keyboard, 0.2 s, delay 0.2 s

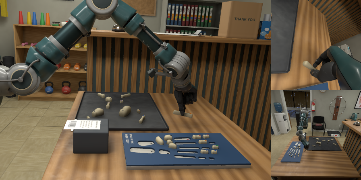R 205 329 957, 15 99 -7, 39 0 92, 0, tips 15 37 125, 16 58 126, 6 44 67, -10 41 60, -21 41 54. Base. Camera 413, 1 26 97, 100 -6 0

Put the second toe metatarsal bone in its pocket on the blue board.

> a5 f5 s49 q10
